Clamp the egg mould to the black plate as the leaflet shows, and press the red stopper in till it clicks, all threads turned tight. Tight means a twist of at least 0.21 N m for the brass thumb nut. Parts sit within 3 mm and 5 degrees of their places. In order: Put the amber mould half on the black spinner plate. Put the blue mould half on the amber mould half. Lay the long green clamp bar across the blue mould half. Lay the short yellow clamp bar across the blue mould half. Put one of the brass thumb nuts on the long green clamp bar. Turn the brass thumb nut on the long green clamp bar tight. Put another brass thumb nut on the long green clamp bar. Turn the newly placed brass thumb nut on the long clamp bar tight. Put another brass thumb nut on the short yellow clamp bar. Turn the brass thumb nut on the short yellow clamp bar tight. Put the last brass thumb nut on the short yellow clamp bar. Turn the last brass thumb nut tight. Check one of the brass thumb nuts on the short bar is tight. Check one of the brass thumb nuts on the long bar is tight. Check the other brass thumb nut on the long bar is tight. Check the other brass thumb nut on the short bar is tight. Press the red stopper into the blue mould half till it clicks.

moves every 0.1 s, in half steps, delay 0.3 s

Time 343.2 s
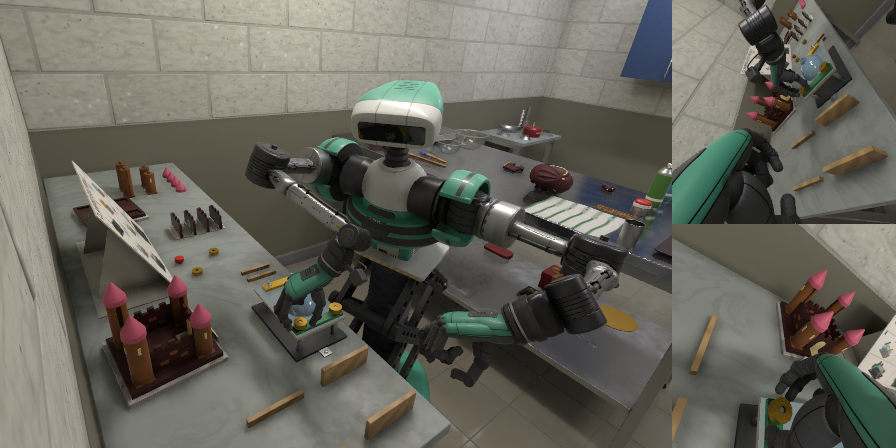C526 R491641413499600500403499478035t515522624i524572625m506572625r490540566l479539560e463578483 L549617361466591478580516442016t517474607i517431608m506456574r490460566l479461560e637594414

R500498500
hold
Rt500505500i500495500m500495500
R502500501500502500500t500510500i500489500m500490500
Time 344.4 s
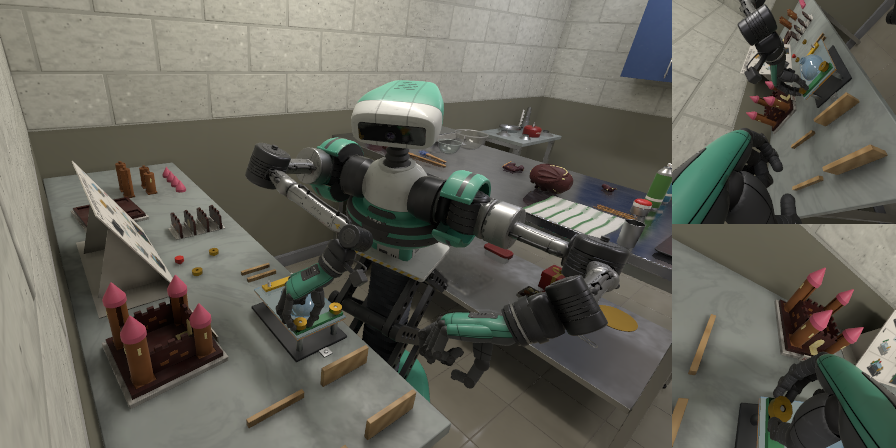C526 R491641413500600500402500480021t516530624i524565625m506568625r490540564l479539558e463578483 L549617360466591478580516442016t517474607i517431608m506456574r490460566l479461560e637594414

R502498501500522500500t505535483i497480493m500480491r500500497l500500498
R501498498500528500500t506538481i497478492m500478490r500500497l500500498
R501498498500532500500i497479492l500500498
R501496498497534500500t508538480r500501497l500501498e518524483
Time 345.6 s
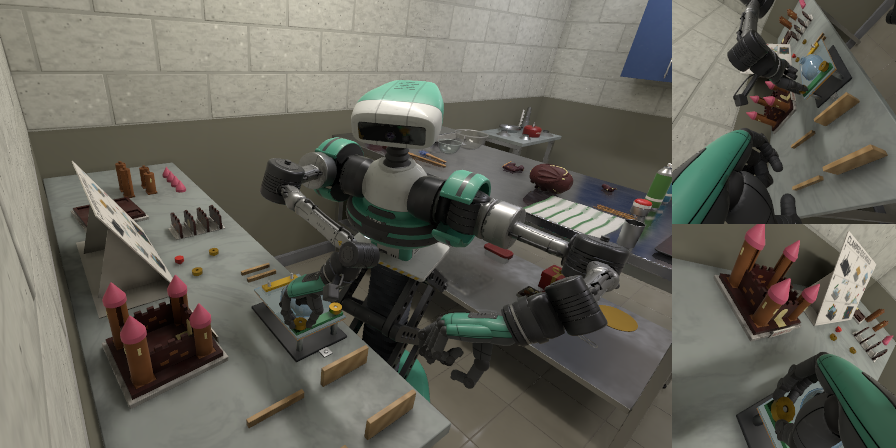C526 R491641412500600501407499537018t507532622i524562624m503568625r490541557l478541551e473584475 L549617360466591478580516442016t517474607i517431608m506456574r490460566l479461560e637594414

hold
Rt510521493i498490497m502488496
Rt499500500i500499500m501500500
R502496501t499499500i500501500m500501500
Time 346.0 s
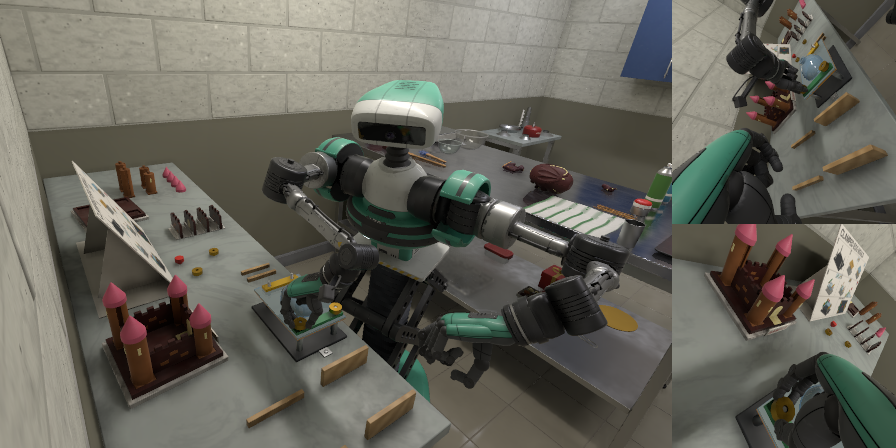C526 R491641412499600501408499540019t508532622i524563624m502568625r490542556l478541551e475583475 L549617360466591478580516443016t517474607i517431608m506456574r490460566l479461560e637594415

Rt500499500i500501500m499501500
Rt501499500i499502500m499501500
Rt501498500i499502500m500502500
Rt503489501i499509500m501508500r500500503l500499501
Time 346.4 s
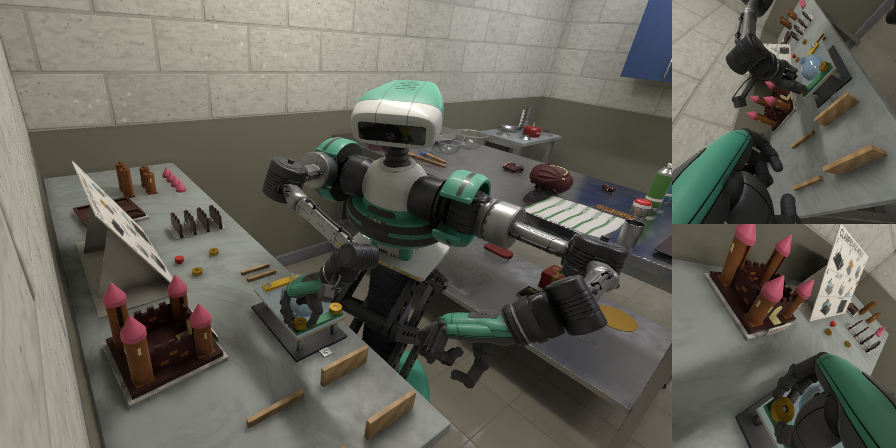C526 R491641412499600500408499540023t507530623i525564625m503570626r490542556l478541551e475583475 L549617360466591478580516442016t517474607i517431608m506456574r490460566l479461560e637594415

Rt505489501i499511500m503509500r500499504l501498505
Rt506492501i500510500m503505500r500498507l500499504
Ri500502500m503499500l500499503
Rm502496499r500501503l500500502
Rt501500500r500500502
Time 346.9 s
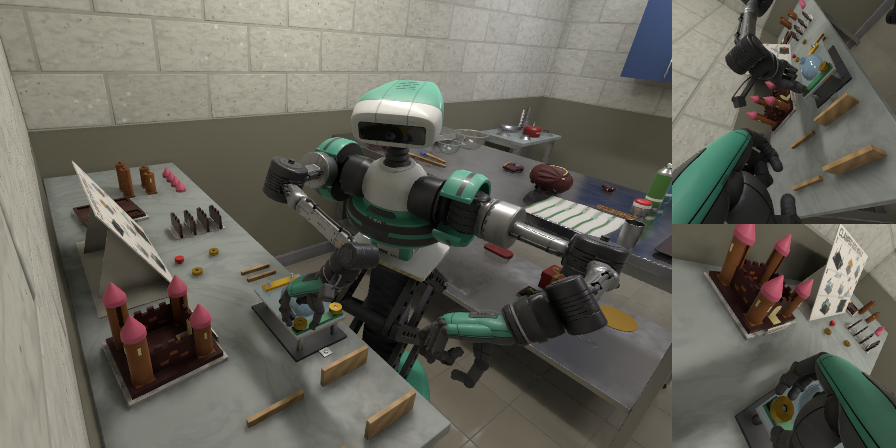C526 R491641412500600501409499540039t510521624i523573625m503577626r490542558l478540553e475583475 L549617361466591478580516442016t517474607i517431608m506456574r490460566l479461560e637594415

Rm500498500r500500502l501500502
Rt501500500
Rr500500501l500500502
R499498502498498499500r500499501l500500502
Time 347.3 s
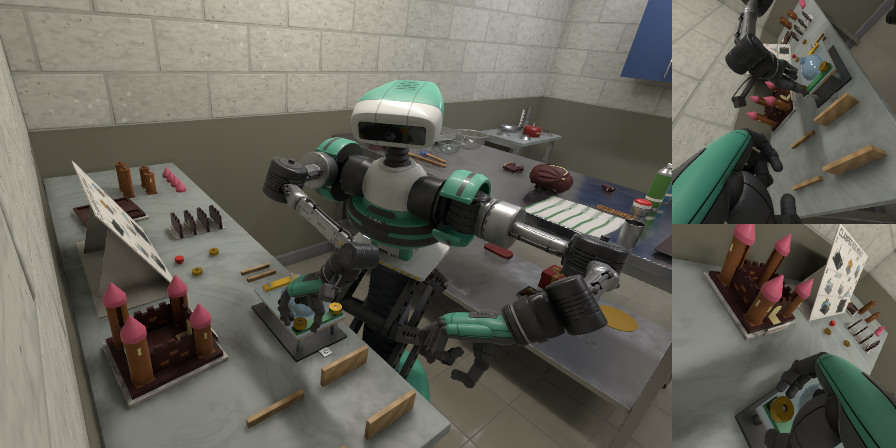C526 R491641412500600501409499541042t514518624i523575625m506576625r490541564l478540557e475583475 L549617361466591478580516442016t517474607i517431608m506456574r490460566l479461560e637594415

R500498503498496499500t501505500i500498500m500497499r500499500l500500501
R500500503500492500500t500501500m500497500r500500501
R500500503500488500500t500503500m500498500
R499500504500472500500t501509499i500495500m500495499r500500498l501500498
R500500503500446500500t500501500i500499500m500499500r501500500l501500500
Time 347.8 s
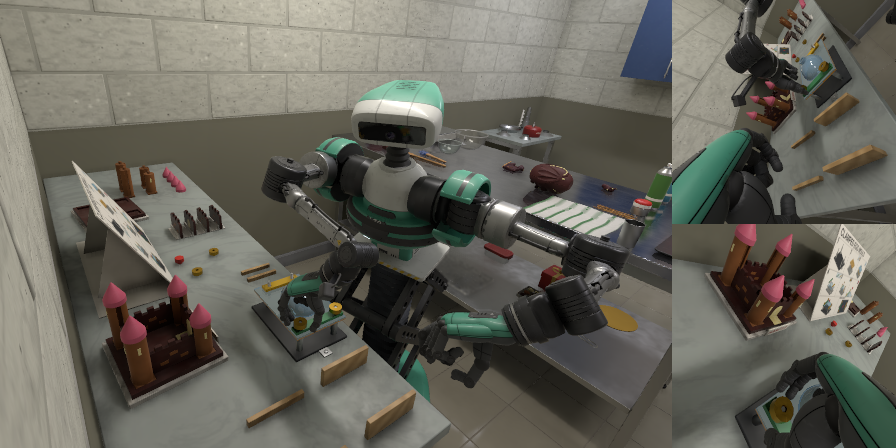C526 R491640412500600500408500539040t515519624i523575625m506574625r490540566l478539559e474583475 L549617361466591478580516442016t517474607i517431608m506456574r490460566l479461560e637594414

R500500503500428500500t500507499i500496499m500497499r500500499l501500499
R500500503501422498500t499496501i500501500m500502501r500500501l500500501
R502500504501420498500e450478540
R502500504500420500500t500495501
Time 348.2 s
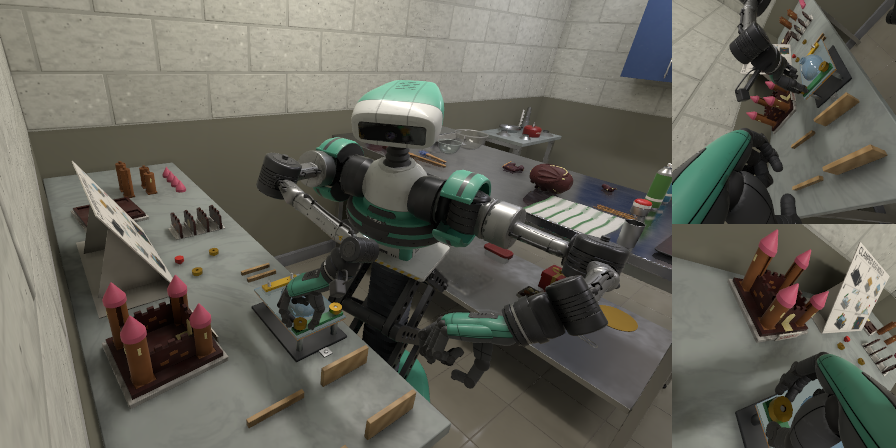C526 R491641413500600500401500517030t516526624i523571625m506570625r490540565l479539558e469581478 L549617360466591478580517442016t517474607i517431608m506456574r490460566l479461560e637594414

R500498503500440500500
R500500503500472500500
hold
hold
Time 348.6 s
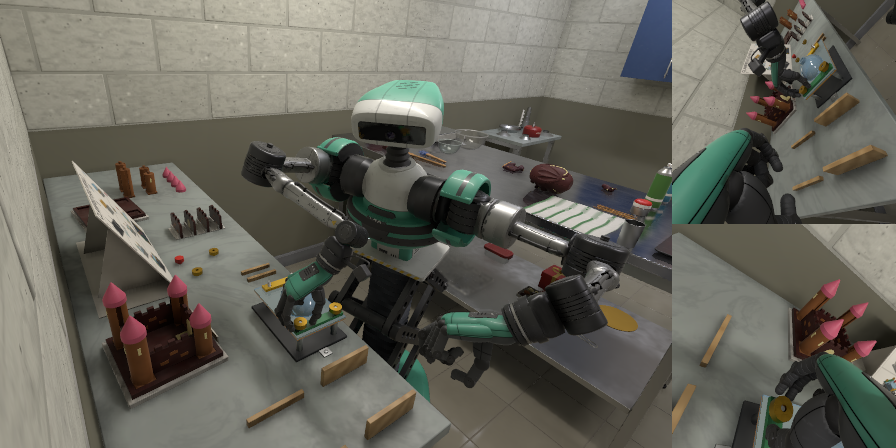C526 R491641413500600499409500458034t515522624i523572625m506572626r490540566l479539559e459577487 L549617361466591478580517442016t517474607i517431608m506456574r490460566l479461560e637593415

hold
R500498500t500507500i500495500m500494500
R500498500500502500500t500512500i500490500m500488500
Rt500513500i500489500m500487500
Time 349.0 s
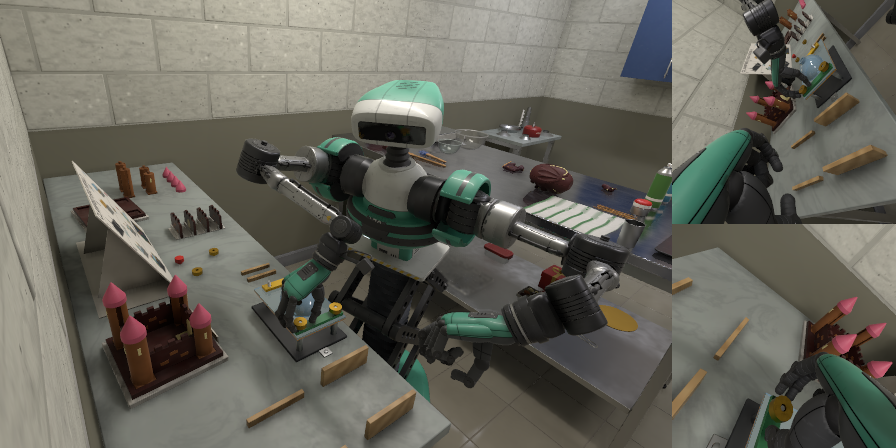C526 R491641413500600499415500447035t515522625i523572625m506572626r490540566l479539559e456577489 L549617361466591478580516442016t517474607i517431608m506456574r490460566l479461560e637593415

R502498501500502500500t500503499i500500499m500497498
Rt502519493i499494497m500491494r500500498l500500499
R503500502500504500500t504535483i498486494m499483490r500500497l500500497
R502498501500506500500t505540479i497480493m499478489l501500497
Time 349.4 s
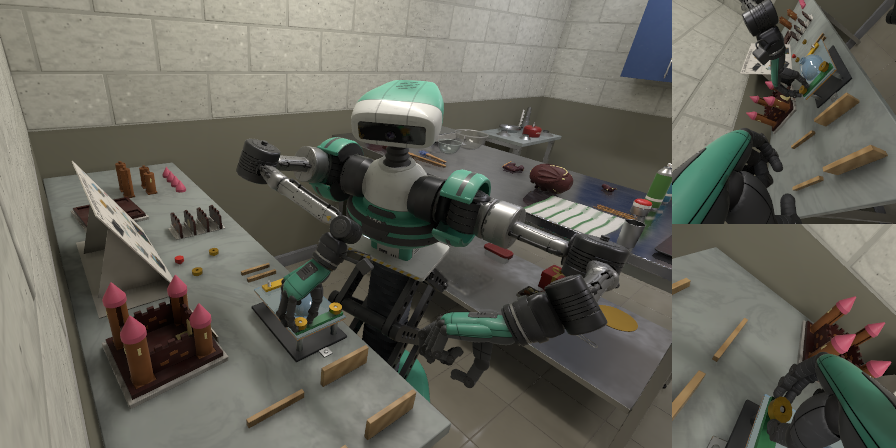C526 R491640413500600499415499448023t515528625i524566626m506567627r490540566l479539559e456577489 L549617361466591478580516442016t517474607i517431608m506456574r490460566l479461560e637593415

R500498500500508500500m499477489r500500497
R500498500500512500500t505539479i496478492m499475488r500500497l501501498
R500496500500516500500i497479492l500501498
R500496500500524500500r500500497l500500498e517496488
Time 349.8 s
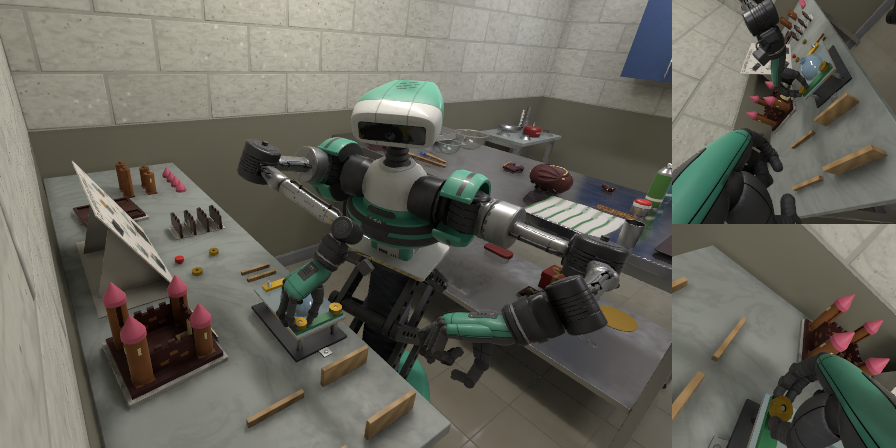C526 R491641413500600499413500450020t515532624i524566625m506568626r490540563l479539557e457577488 L549617361466591478580516442016t517474607i517431608m506456574r490460566l479461560e637593415

R498498499500530500500m501476489l500500498
R498496499500534500500t508539479r500501497l500501498
R498496499500536500500
R497496498500536500500
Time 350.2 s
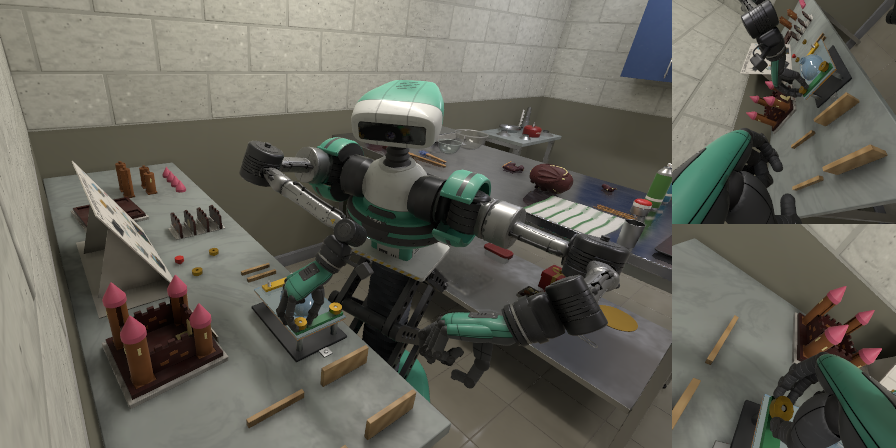C526 R492641413500600499408500461019t513532623i524565625m503567625r490540560l479540554e459577486 L549617360466591478580516443016t517474607i517431608m506456574r490460566l479461560e637593415

R498496499500536500500t513540479i496482493r499501499l500501498
R497496500500536500500
R497496500500534500500t517541478r500501499
R497496500499524502500
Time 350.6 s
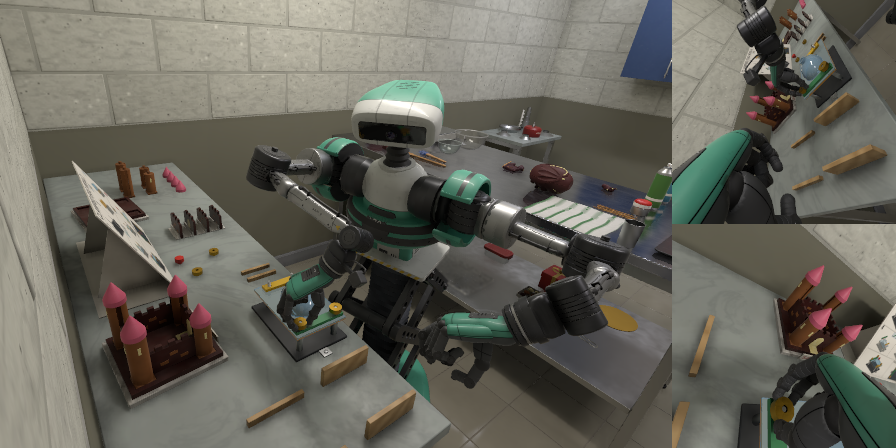C526 R491641412500600500401500485018t508531623i525562624m502567625r490541558l478541552e464579482 L549617360466591478580516443016t517474607i517431608m506456574r490460566l479461560e637593415

R499496502t520540478i496483493r500501499e506494499
hold
hold
Rt517532486i496487495m504480491
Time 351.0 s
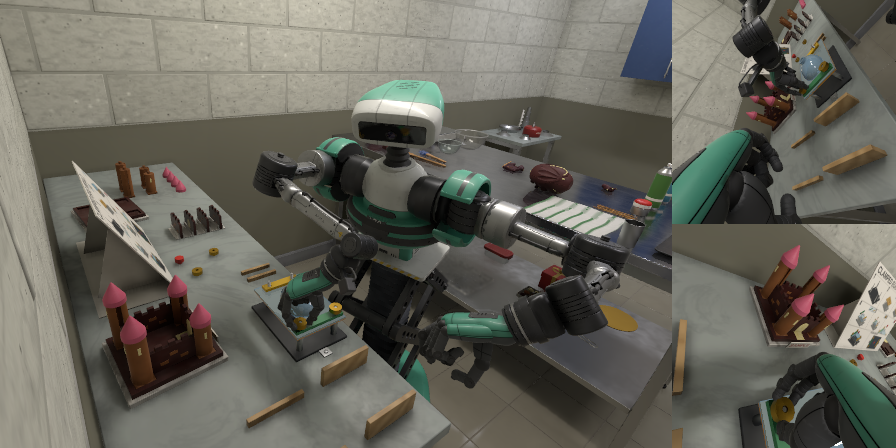C526 R491641412500600500400500507017t505532622i525561624m501567625r490542556l478542551e468581479 L549617360466591478580516442016t517474607i517431608m506456574r490460566l479461560e637593415

Rt506511498i498495499m502493498
Rt500499500i500501500m499500500
Rt500499500i500501500m499501500
R500496500t501499500i500502500m499502500
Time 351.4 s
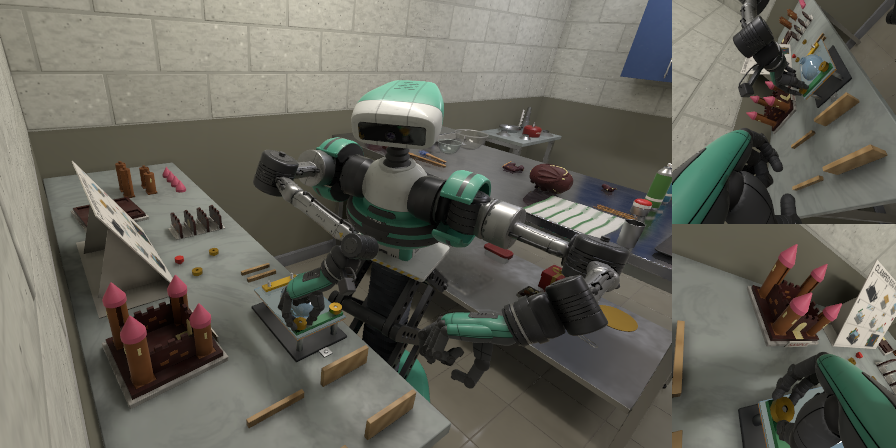C526 R491641412499600500400499508017t505532622i525561624m502567625r490543556l478542550e468581479 L549617360466591478580516442016t517474607i517431608m506456574r490460566l479461560e637594414

Rt501499500i500502500m499502500
Rt503495500i500506500m500505500r500499502l500499501
Rt508488500i500513500m502509499l501497503
Rt509490501i499511501m503507500r500498506l500499504
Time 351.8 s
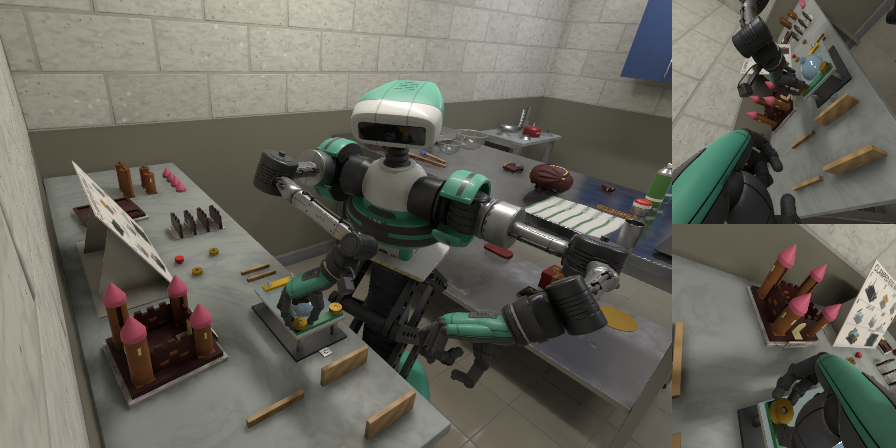C526 R491640412499600500400500509023t504528623i525564624m501568626r490543556l478542550e468580479 L549617360466591478580516442016t517474607i517431608m506456574r490460566l479461560e637594414

Rt507494501i499505501m504503500l501498504
Rt504499501m503499500l500499505
Ri499499500r500500502
Rt501501500r500500502l500501503
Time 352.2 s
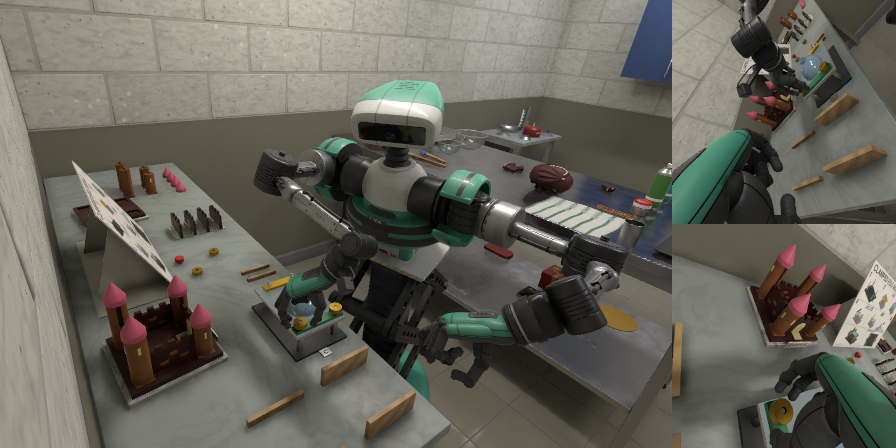C526 R491640412500600500400500509042t511519623i525575625m503576625r490541559l478540553e469580479 L549617361466591478580516442016t517474607i517431608m506456574r490460566l479461560e637594414

Rm501499500r500500502l501500502
Rr500500502
R500494500r500500502
R499470502500498500500e498476509
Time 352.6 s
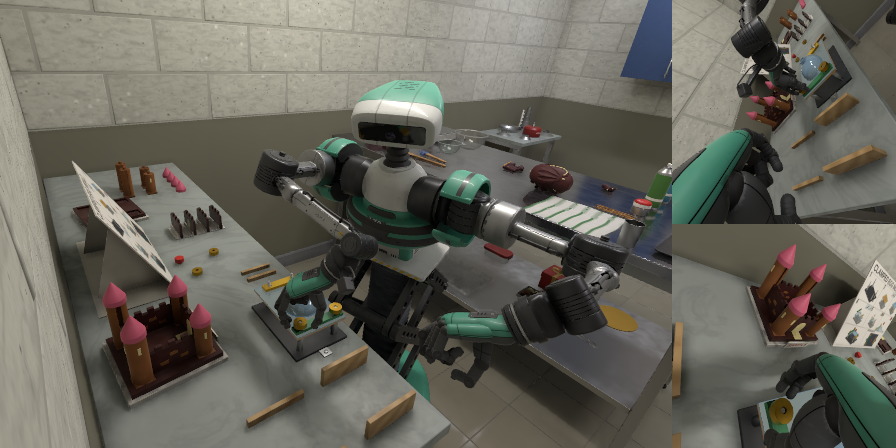C526 R491640412500600500400500509042t515518624i524575625m506575625r490540564l478539559e469580479 L549617361466591478580516442016t517474607i517431608m506456574r490460566l479461560e637594414

R494444505498492503500e498450516
R482442517494476511500e480442533
R472456527492460517500e461450546
R462476531491452518500e444464558
R458494533491450516500e435478567
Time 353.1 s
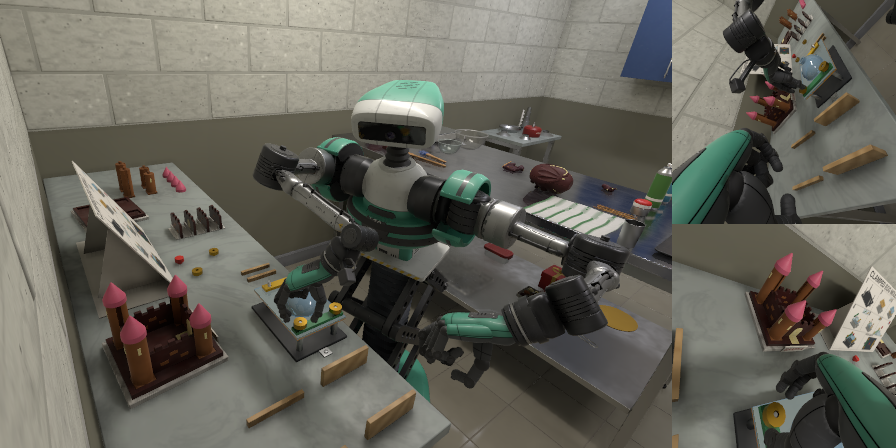C526 R490634413499600499400499506041t515518624i524575625m507575625r490540566l479539559e468575480 L549617360466591478580516442016t517474607i517431608m506456574r490460566l479461560e637593415

R458502533492448511500e433482577
R456508535491446508500e427502585
R455508536492446504500e423520597
R454514538495446504500e430522607
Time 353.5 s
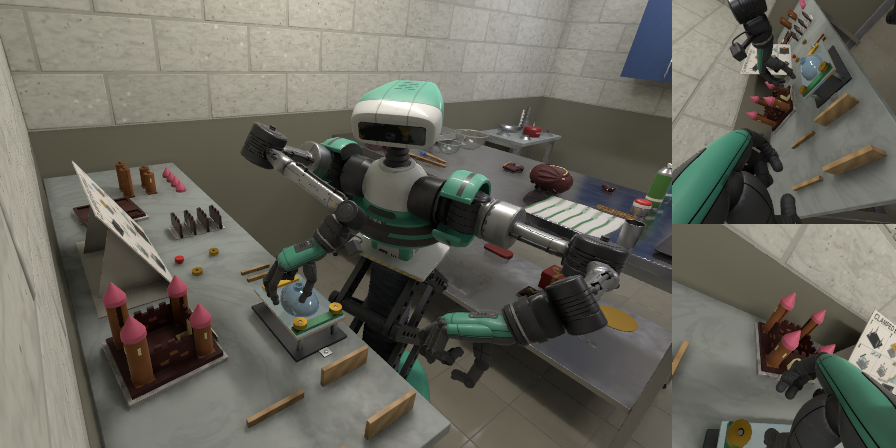C526 R483628418488599490405485473041t515518624i524575625m507575625r490540566l479539559e458567492 L549617361466591478580517442016t517474607i517431608m506456574r490460566l479461560e637594414

R452516537496446502500
R454516535498446499500
R452516537502444497500
R451518536504444498500
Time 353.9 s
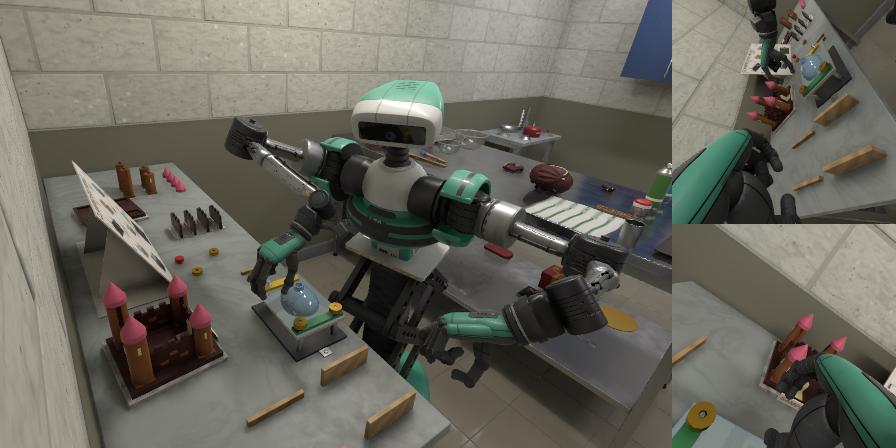C526 R473630426489597479424478439041t515518624i524575625m507575625r490540566l479539559e442569513 L549617361466591478580517442016t517474607i517431608m506456574r490460566l479461560e637594414

R452518534507446500500e491524598
R453518532510446500500
R456514529512446501500
R455516526513448502500
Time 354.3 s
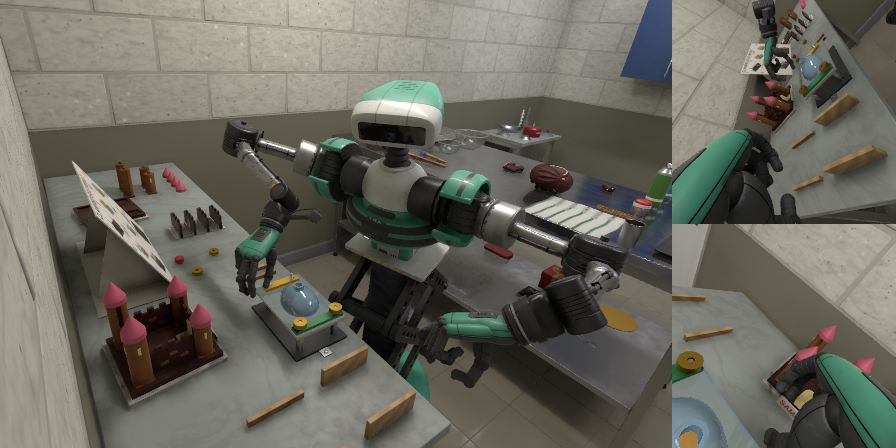C526 R463634434499597477455479413041t515518624i524575625m507575625r490540566l479539559e434577540 L549617361466591478580517442016t517474607i517431608m506456574r490460566l479461560e637594414

R456514525515448506500
R462514524517452508500
R473510520516458509500
R482508514514468508500
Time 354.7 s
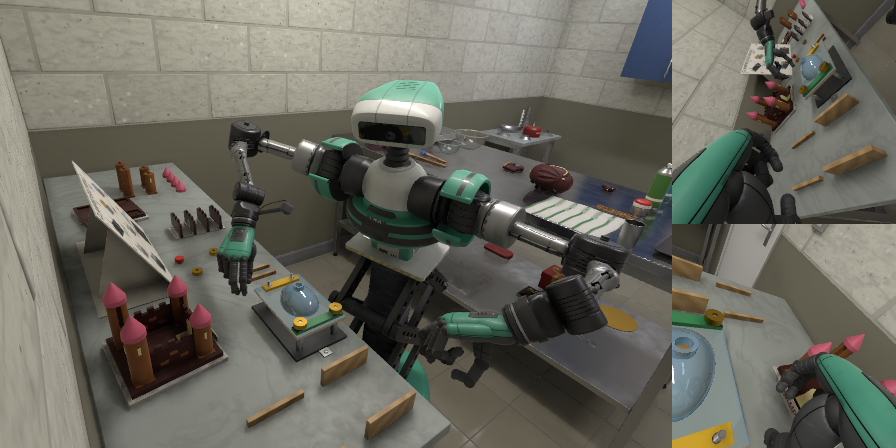C526 R454638441505599486493486401041t515518624i524575625m507575625r490540566l479539559e434580553 L549617361466591478580516442016t517474607i517431608m506456574r490460566l479461560e637594415

R491504508508482506500
hold
hold
hold
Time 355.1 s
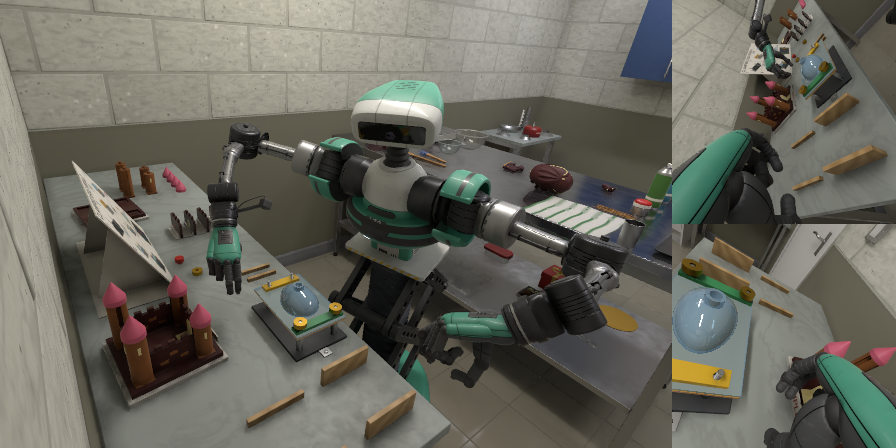C526 R447640446502600498523498403041t515518624i524575625m507575625r490540566l479539559e434582552 L549617361466591478580516442016t517474607i517431608m506456574r490460566l479461560e637594415

B501498495
B505493482
B509486465
B512480450
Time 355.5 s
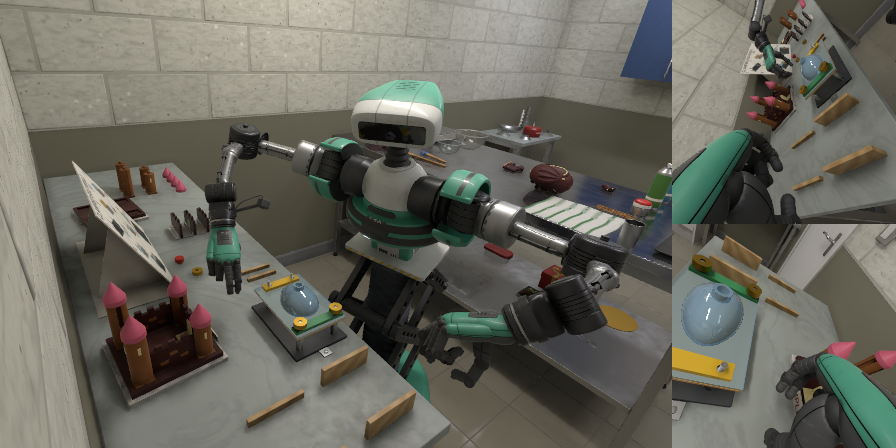C526 R446641446500600500526499403041t515518624i524575625m507575625r490540566l479539559e433582552 L549617361466591478580516442016t517474607i517431608m506456574r490460566l479461560e637594415

B514476441
B515475439
B514477445
B510483457
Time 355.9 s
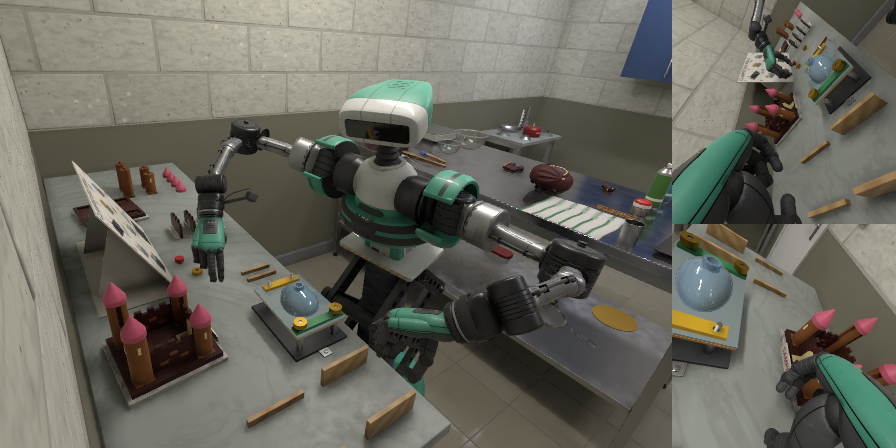C526 R431641460500600500514500401041t515518624i524575625m507575625r490540566l479539559e431582564 L523617363463591483573517433016t517474607i517431608m506456574r490460566l479461560e620594408

B506490474
R507496498
hold
hold
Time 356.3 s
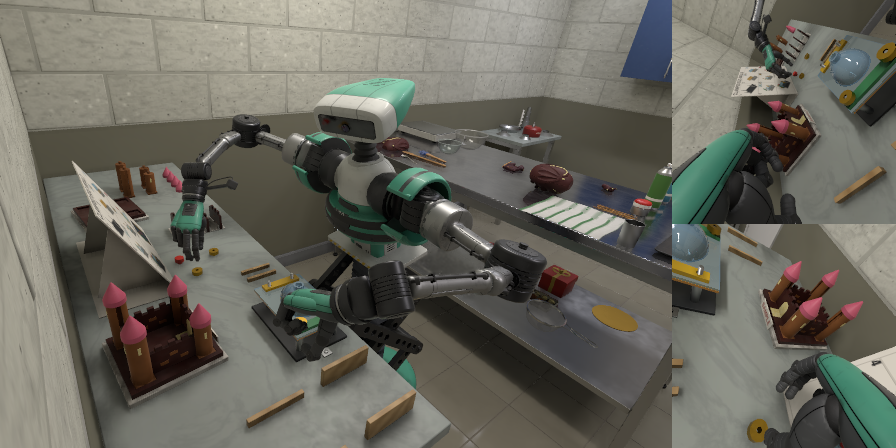C526 R413641482501600499499499400041t515518624i524575625m507575625r490540566l479539559e429582586 L489617373462592488562516423016t517474607i517431608m506456574r490460566l479461560e590594401

hold
hold
hold
hold
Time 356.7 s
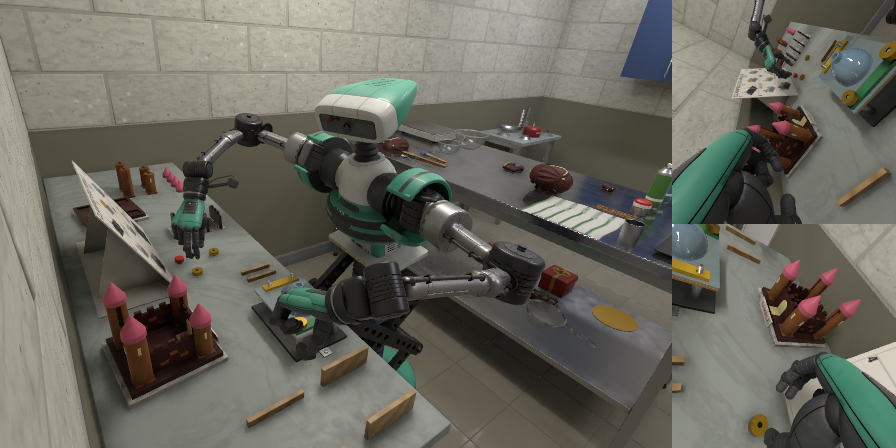C526 R413640482500600499499499400041t515518624i524575625m507575625r490540566l479539559e429582588 L489617372461591488562517423016t517474607i517431608m506456574r490460566l479461560e588594401

hold
hold
hold
R499512502t500496500i500504500m500504500
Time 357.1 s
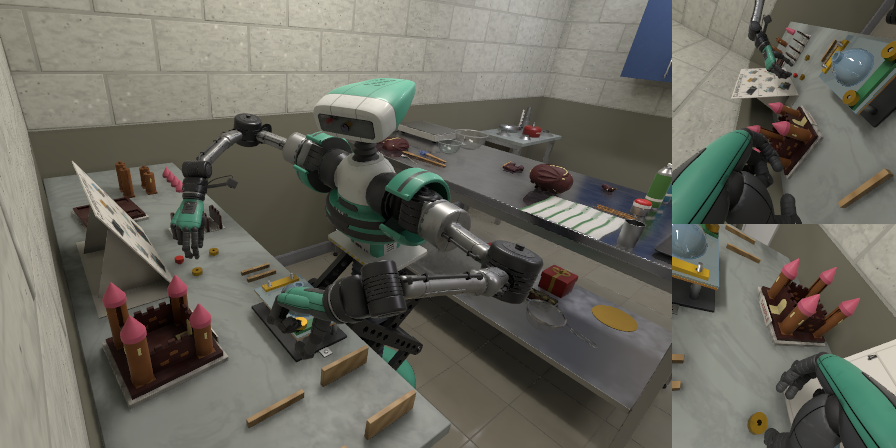C526 R413641483500600499498499400041t515518624i524575625m507575625r490540566l479539559e429582588 L489617373461591488562516423016t517474607i517431608m506456574r490460566l479461560e587594401

R498526503
R498532503502500501500
R499528502
R502518501
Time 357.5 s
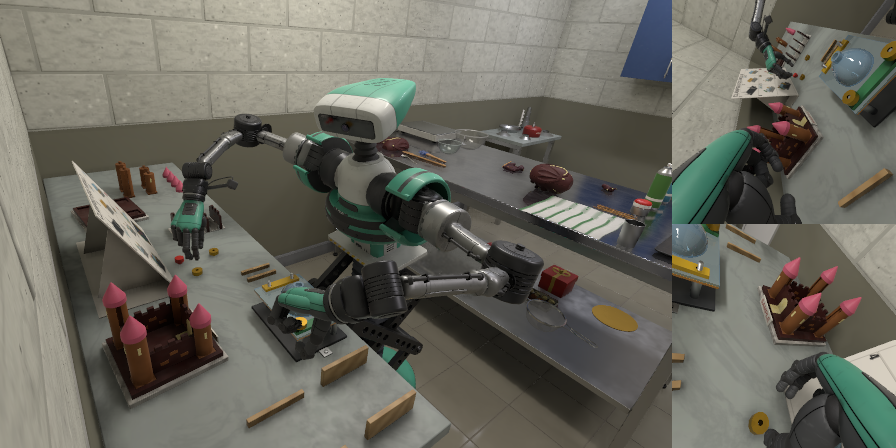C526 R413642483500600499499499400045t515517624i524577625m507577625r490540566l479539559e429582588 L489617373461591488562516423016t517474607i517431608m506456574r490460566l479461560e588594401

hold
hold
hold
hold
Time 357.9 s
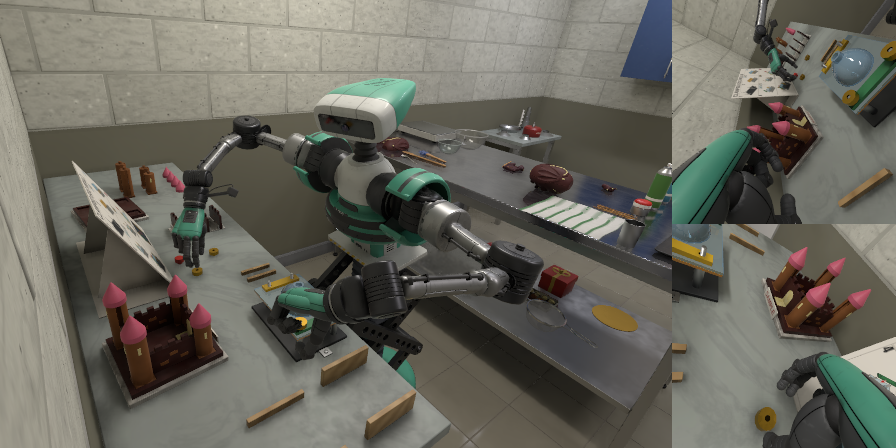C526 R412648483500600500498500400049t514515624i524579625m507579625r490540566l479539559e428584587 L489617372461591488562516423016t517474607i517431608m506456574r490460566l479461560e588594401

R496522499
R491542498
R493548500498500499500
R497540500
R502522501e498500493
